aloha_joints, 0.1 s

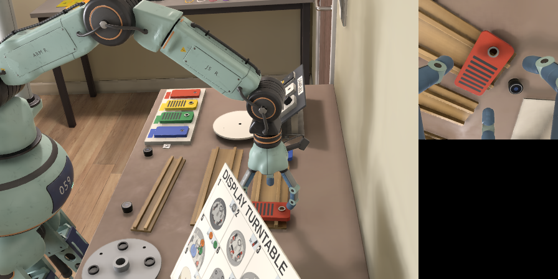R joints 7 55 67 1 53 84, 623 -75 74, -1 1 -100, -2 -100 -1, 93, tips 0 -55 147, 47 27 147, -47 27 147. Torso joints 309. Base. Camera 659 -982 803, -15 84 -53, 99 12 -10
[0.119, 0.967, 1.171, 0.022, 0.919, 1.462, 0.65, 0.000, -0.055, 0.147, 0.047, 0.027, 0.147, -0.047, 0.027, 0.147, 0.309, 0.000, 0.000, 0.000]

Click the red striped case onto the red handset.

[0.118, 0.965, 1.175, 0.019, 0.912, 1.465, 0.65, 0.000, -0.055, 0.147, 0.047, 0.027, 0.147, -0.047, 0.027, 0.147, 0.309, 0.000, 0.000, 0.000]
